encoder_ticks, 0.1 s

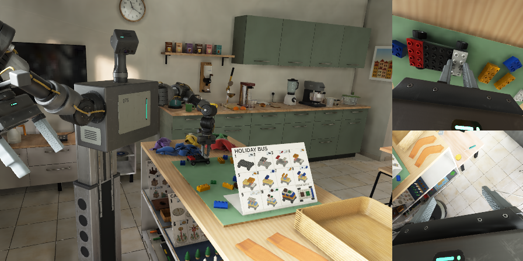R joints -6 123 2 66 -65 55 67, 456 -673 489, 49 27 -83, 40 -91 -6, 110. L joints 94 108 -120 112 -67 -11 52, 191 618 66, -1 0 -100, 65 76 0, 24. Torso joints 834. Base. Camera 975 -1013 702, -45 85 -26, 88 48 5
1979,3442,2065,2800,1313,2668,2815,110,3121,3277,687,3324,1286,1928,2640,24,834,0,0,2048

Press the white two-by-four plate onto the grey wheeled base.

1979,3442,2065,2800,1313,2669,2815,110,3122,3282,685,3326,1292,1926,2635,39,834,0,0,2048
